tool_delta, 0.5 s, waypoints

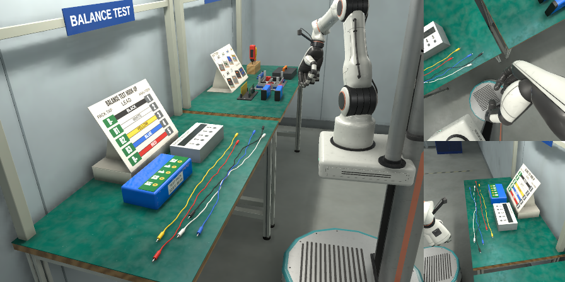R 447 506 1732, -10 58 -81, -28 76 58, 19, tips 23 36 155, 25 89 157, 9 62 106, -14 57 94, -30 56 85. Base. Camera 756, -2 42 91, 100 5 0

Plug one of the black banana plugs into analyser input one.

R553550537505513562492t501506500i500497500m500500500r500500500l500499500 B500500500
